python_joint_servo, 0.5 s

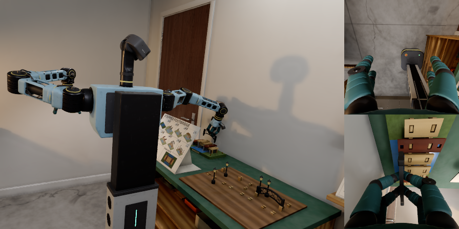R joints 98 49 105 61 95 80 -24, 248 -756 136, 36 -2 -93, -3 100 -3, 0, tips 17 -2 128, 19 3 128, -19 3 129, -19 -2 129. L joints 106 53 -92 107 -78 98 -35, 449 207 280, 0 0 -100, 0 -100 0, 112, tips 19 66 131, 19 -66 131, -19 -66 131, -19 66 131. Torso joints 776. Base. Camera -1032 399 567, 84 -52 -18, -51 -85 9
right.servo_j([1.708, 0.861, 1.835, 1.058, 1.665, 1.404, -0.411])
right.gripper.move(0.000)
right.move_thumb(0.017, -0.002, 0.128)
right.move_index(0.019, 0.003, 0.128)
right.move_middle(-0.019, 0.003, 0.129)
right.move_ring(-0.019, -0.002, 0.129)
left.servo_j([1.852, 0.926, -1.605, 1.868, -1.354, 1.702, -0.616])
left.gripper.move(0.112)
left.move_thumb(0.019, 0.066, 0.131)
left.move_index(0.019, -0.066, 0.131)
left.move_middle(-0.019, -0.066, 0.131)
left.move_ring(-0.019, 0.066, 0.131)
torso.move(0.776)
base.move(0.000, 0.000, 0.000)

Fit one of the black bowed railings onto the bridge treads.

right.servo_j([1.643, 0.843, 1.835, 0.996, 1.608, 1.392, -0.319])
right.move_thumb(0.019, 0.009, 0.122)
right.move_index(0.019, -0.014, 0.117)
right.move_middle(-0.019, -0.009, 0.123)
right.move_ring(-0.019, 0.009, 0.123)
